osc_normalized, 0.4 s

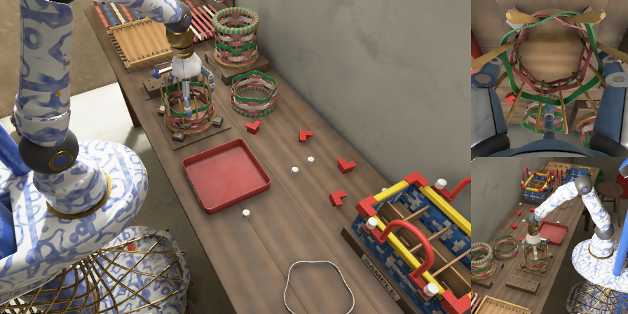R 445 163 102, 3 -1 -100, 51 86 1, 136, tips 0 -80 146, 74 43 144, -53 30 148. Base. Camera 195 -593 757, 29 56 -77, 88 -48 -1

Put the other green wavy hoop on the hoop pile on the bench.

[-0.001, -0.002, 0.148, 0.000, 0.000, 0.000, -0.70, 0.000, 0.000, 0.000, 0.000, 0.000, 0.000, 0.000, 0.010, -0.003, 0.000, 0.000, 0.000]
